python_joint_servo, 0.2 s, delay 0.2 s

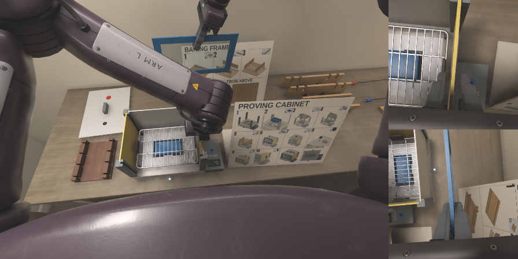R joints 121 19 -116 68 -67 44 -124, 608 -65 381, 3 35 -93, 100 -1 3, 4. L joints 115 -7 -119 108 -60 -3 23, 401 -59 174, 32 0 -95, 0 -100 0, 19. Torso joints 893. Base. Head -6 60. Camera 125 -8 687, 49 -5 -87, -10 -100 0
right.servo_j([2.108, 0.333, -2.019, 1.185, -1.161, 0.767, -2.159])
right.gripper.move(0.004)
left.servo_j([1.999, -0.119, -2.072, 1.893, -1.054, -0.061, 0.400])
left.gripper.move(0.019)
torso.move(0.893)
base.move(0.000, 0.000, 0.000)
head.move(-0.100, 1.050)

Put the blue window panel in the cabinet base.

right.servo_j([2.108, 0.328, -2.020, 1.179, -1.162, 0.771, -2.160])
right.gripper.move(0.000)
left.servo_j([2.125, 0.087, -2.021, 2.048, -1.095, 0.006, 0.340])
left.gripper.move(0.035)
